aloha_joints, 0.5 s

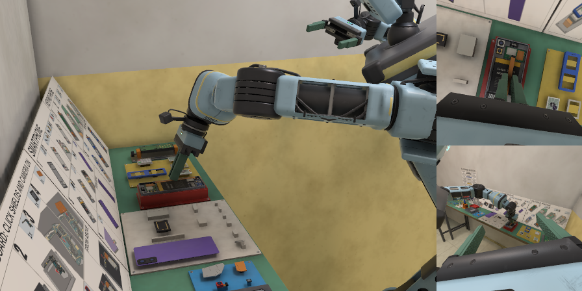R joints 114 120 -61 140 -4 39 -83, 322 -291 361, 54 84 -7, 79 -48 37, 110. L joints 128 13 -109 73 -104 77 94, 663 108 56, 38 23 -90, 50 -86 -1, 9. Torso joints 379. Base. Camera 195 1258 501, 28 -92 -29, -96 -28 -4
[2.228, 0.221, -1.897, 1.274, -1.810, 1.352, 1.635, 0.08, 1.997, 2.099, -1.070, 2.438, -0.075, 0.674, -1.457, 1.00, 0.379, 0.000, 0.000, 0.000]

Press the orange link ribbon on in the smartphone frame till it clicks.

[2.212, 0.217, -1.903, 1.266, -1.821, 1.340, 1.638, 0.08, 1.996, 2.099, -1.070, 2.438, -0.075, 0.674, -1.457, 1.00, 0.379, 0.000, 0.000, 0.000]
